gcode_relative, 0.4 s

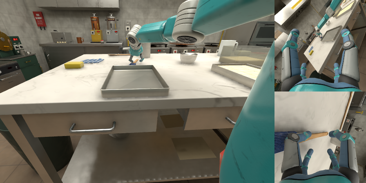R 670 -659 42, 52 -58 -63, -15 -79 60, 64, tips 0 -39 123, 38 0 123, 0 39 123, -38 0 123. L 403 127 226, 13 -99 -7, -99 -13 -2, 126, tips 0 73 123, 73 0 123, 0 -73 123, -73 0 123. Camera 137 -69 184, 59 -67 -45, -75 -66 0

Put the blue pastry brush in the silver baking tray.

T1 G91 G1 X2.6 Y7.1 Z-1.9 A0.0 B0.1 C-2.5 S64.3
